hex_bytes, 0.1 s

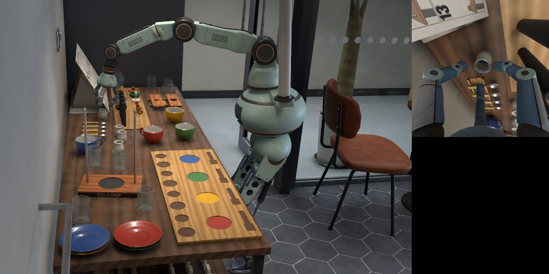R -449 754 2258, -18 98 -8, 80 10 -59, 54, tips 0 -35 147, 30 18 146, -30 17 147. Base. Camera 834, 2 37 93, 100 -5 0

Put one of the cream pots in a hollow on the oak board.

81481487E8007F17F19D3800800800800800800800800800800800800
